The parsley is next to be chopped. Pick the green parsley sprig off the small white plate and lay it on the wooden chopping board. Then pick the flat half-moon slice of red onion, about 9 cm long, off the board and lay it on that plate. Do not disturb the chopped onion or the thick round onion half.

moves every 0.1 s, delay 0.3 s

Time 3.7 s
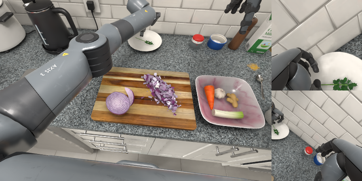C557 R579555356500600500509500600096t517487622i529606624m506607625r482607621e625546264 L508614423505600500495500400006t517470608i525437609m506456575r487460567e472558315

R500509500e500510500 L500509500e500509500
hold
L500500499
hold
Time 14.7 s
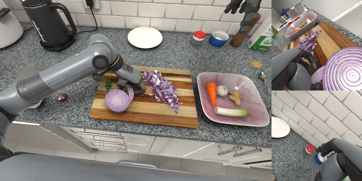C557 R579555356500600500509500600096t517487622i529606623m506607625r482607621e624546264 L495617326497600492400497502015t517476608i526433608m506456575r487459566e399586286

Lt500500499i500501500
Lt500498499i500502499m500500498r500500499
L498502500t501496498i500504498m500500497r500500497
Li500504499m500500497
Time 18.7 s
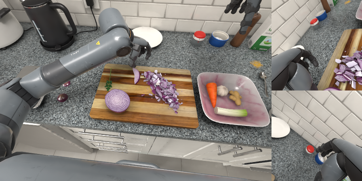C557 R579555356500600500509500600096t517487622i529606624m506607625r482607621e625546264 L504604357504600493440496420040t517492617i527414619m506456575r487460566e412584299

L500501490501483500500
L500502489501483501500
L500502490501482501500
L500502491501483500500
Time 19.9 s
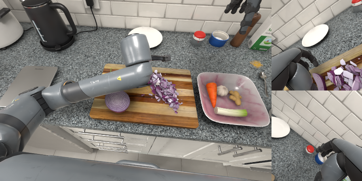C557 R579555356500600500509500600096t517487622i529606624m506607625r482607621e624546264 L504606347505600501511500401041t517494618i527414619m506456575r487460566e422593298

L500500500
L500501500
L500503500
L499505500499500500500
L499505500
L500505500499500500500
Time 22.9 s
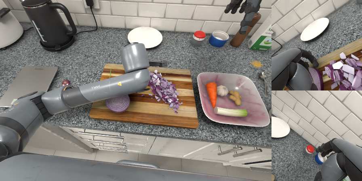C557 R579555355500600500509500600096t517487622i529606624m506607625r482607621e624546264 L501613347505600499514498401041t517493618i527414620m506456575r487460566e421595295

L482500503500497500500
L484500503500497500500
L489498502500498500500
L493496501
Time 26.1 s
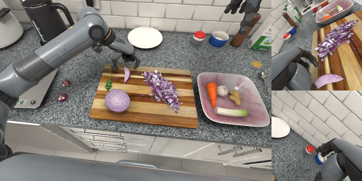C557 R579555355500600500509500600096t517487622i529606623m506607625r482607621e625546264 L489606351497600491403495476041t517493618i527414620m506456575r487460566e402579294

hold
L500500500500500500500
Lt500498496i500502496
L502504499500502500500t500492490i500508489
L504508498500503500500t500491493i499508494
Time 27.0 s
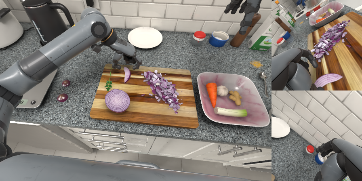C557 R579555356500600500509500600096t517487622i529606624m506607625r482607621e625546264 L490608351497600491401495484029t517485610i527422612m506456575r487460566e403580295

L500512499500502500500t500497498i500503499
L500510500t500494498i499507498m500500499r500499499
L500507500t500499500i500502500m500500501
L500505500m500500501
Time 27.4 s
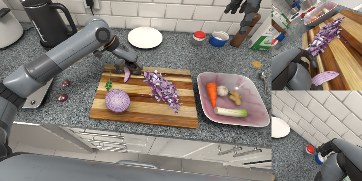C557 R579555355500600500509500600096t517487622i529606624m506607625r482607621e625546264 L491615350497599490400496491026t517483608i527424609m506456575r487460567e405582294

Li500497501m500500501r500500501
hold
Li500496502
hold
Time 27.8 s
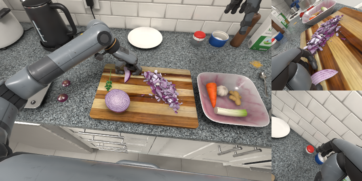C557 R579555356500600500509500600096t517487622i529606623m506607625r482607621e625546264 L491617350497600491400496491022t517481608i526429608m506456575r487459566e405583294

Lt500499500i500498503
Lt500495500i500503502
hold
Lt500496500i500504501
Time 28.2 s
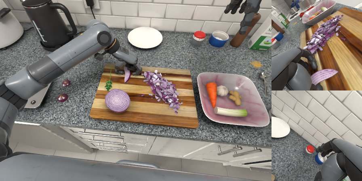C557 R579555356500600500509500600096t517487622i529606623m506607625r482607621e625546264 L491617350497600491400496491022t517481608i526428607m506456575r487459567e405583294

Lt500497500i500504501
Li500504501
L498503500t500498500i500504501
Lt500497500i500504501
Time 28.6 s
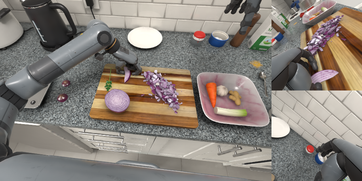C557 R579555356500600500509500600096t517487622i529606623m506607625r482607621e624546264 L491617350497600491400496491016t517477608i526431608m506456575r487459567e405583294

Lt500497500i500504501
Lt500501499i500500501
L498504500t500499498i500502499m500500499r500500499
Lt500497498i500503498m500500497r500500497
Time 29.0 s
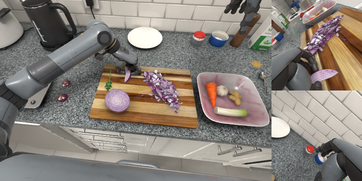C557 R579555356500600500509500600096t517487622i529606623m506607625r482607621e624546264 L491617350497600491400496491011t517474608i526435609m506456575r487459567e405583294

L498503500
Lt501496499i500504499m500500497r500500497
Lt501496499i500505499m500500497r500500497
Lm500500497r500500497
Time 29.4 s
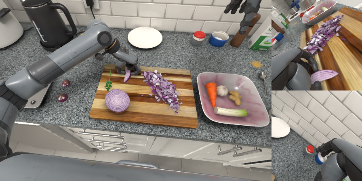C557 R579555356500600500509500600096t517487622i529606623m506607625r482607621e624546264 L491617350497600491400496491011t517474607i526435608m506456573r487459565e405583294

Lm500500497r500500497
hold
Lm500500497r500500497
L499500501500500500500t501498499i500503500m500500497r500499498
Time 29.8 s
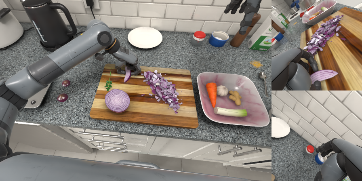C557 R579555356500600500509500600096t517487622i529606623m506607625r482607621e624546264 L491617350497600491400496491010t517473607i526436608m506456569r487459561e405583294

L499498501
L499495502500498501500
L500488504500493501500t500496499i499505499
L503483509500489500500t500496499i500505499
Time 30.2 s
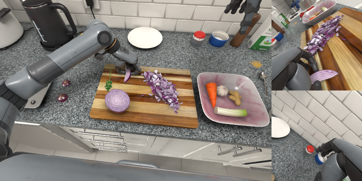C557 R579555356500600500509500600096t517487622i529606623m506607625r482607621e624546264 L491617350497600491400496491010t517473607i526436608m506456566r487459558e405583294

L505481516500485500500t500495499i499506498m500499499r500499499
L507484523500483500500t501494498m500499498
L509490530500482500500r500499499
L510495534501482500500
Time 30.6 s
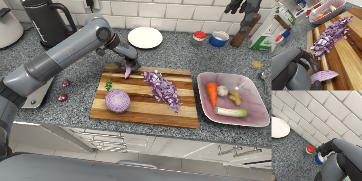C557 R579555356500600500509500600096t517487622i529606623m506607625r482607621e625546264 L492610355498599490403495476009t517472608i525438609m506456565r487458558e406581296

L511498535501482500500r500500499
L510500535501483500500
L510501535501483500500
L510501535501482500500
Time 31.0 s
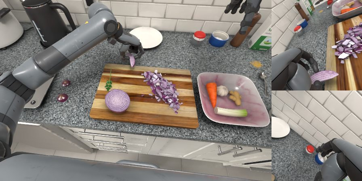C557 R579555355500600500509500600096t517487622i529606623m506607625r482607621e625546264 L495607367500599490411495454009t517472608i525438609m506455564r486457557e410580300

L510501535501482500500
L510501535501482500500
L511501535501482500500
L511501535501482500500
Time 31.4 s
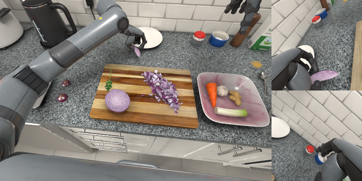C557 R579555355500600500509500600096t517487622i529606623m506607625r482607621e625546264 L500608384503599490429495429009t517472608i525438609m506455564r486457556e422578308

L510501535501482501500
L510501535501482501500
L510502535501483500500
L510505533501483500500
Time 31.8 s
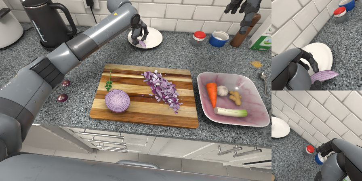C557 R579555356500600500509500600096t517487622i529606623m506607625r482607621e625546264 L504608398505599490448495415009t517472608i525438609m506455564r486457556e431576312

L509509530501482500500
L507514523501482500500
L504517516502482501500
L502517510502484501500
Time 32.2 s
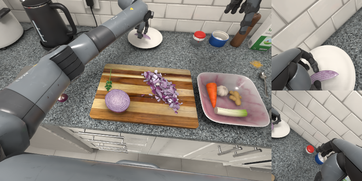C557 R579555355500600500509500600096t517487622i529606623m506607625r482607621e625546264 L509611414508599492476494403009t517472608i525438609m506455564r486457556e453567316

L501514505501487500500
L500511503501492500500
L500507502
L500504501500499500500e507495498
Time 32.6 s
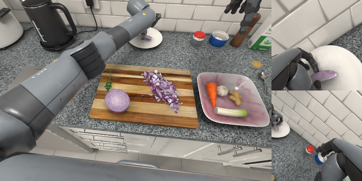C557 R579555355500600500509500600096t517487622i529606623m506607625r482607621e624546264 L510617419509599494497495400009t517472608i525438609m506455564r486457556e465564315

L500502500e502498500
Le500501500
hold
hold
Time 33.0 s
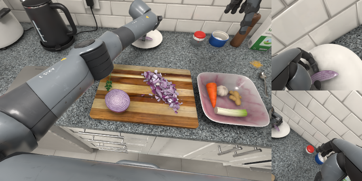C557 R579555356500600500509500600096t517487622i529606623m506607625r482607621e625546264 L510619420509599495502495400009t517472608i525438609m506455564r486457556e471562314

Lt501497499i500503499
L500500500t500499500i500501500
L500499500t500501500i500499500
L500496500t500502500i500498500e490499503
L499490500t500503500i500496500m500500501r500500501e484499505
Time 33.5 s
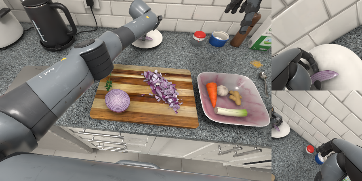C557 R579555356500600500509500600096t517487622i529606623m506607625r482607621e625546264 L510619420509599495502495400009t517472608i525438608m506455564r486457556e471562314

L499484499t500508501i501491500m500501505r500501505
L499473496t500510501i501486501m500502507
L498463492t500515507i501484507m500501507r500501505
L493459481t500515513i501483515m500500506r500501505
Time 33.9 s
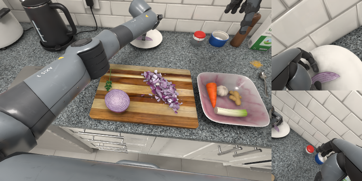C557 R579555355500600500509500600096t517487622i529606624m506607625r482607621e624546264 L510617420509599495502495400012t517474608i526436609m506455564r486457557e468562315

L489461471t499518513i501483514r500501505
L486469466t500518507i501484507
L487477466t500516501i501486501
L489484471i501491499m500500501
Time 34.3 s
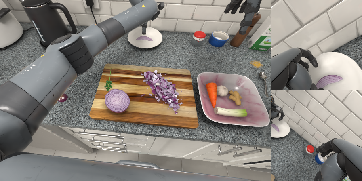C557 R579555355500600500509500600096t517487622i529606623m506607625r482607621e624546264 L509603416509599496502495400037t517490616i527416618m506457572r487459563e453562318

L492488478t500505499
L496494488
L499499496
hold
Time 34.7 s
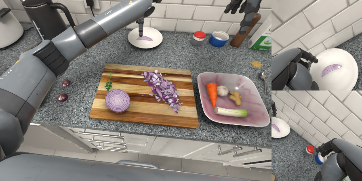C557 R579555356500600500509500600096t517487622i529606623m506607625r482607621e625546264 L504591402509600497503496400067t517510623i529396624m506456574r487460566e437566316

hold
hold
hold
hold
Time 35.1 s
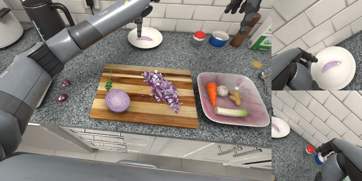C557 R579555355500600500509500600096t517487622i529606623m506607625r482607621e625546264 L502590399509599496502495400070t517513622i529395624m506456575r487460566e434566316

hold
hold
hold
hold
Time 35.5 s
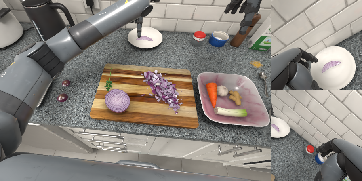C557 R579555355500600500509500600096t517487622i529606623m506607625r482607621e625546264 L502590399509599495502495400070t517513622i529395624m506456575r487460566e434566316

hold
hold
hold
hold
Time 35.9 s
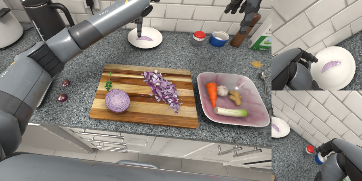C557 R579555355500600500509500600096t517487622i529606624m506607625r482607621e625546264 L502590399509599495502495400070t517513622i529395624m506456575r487460566e434566316

done
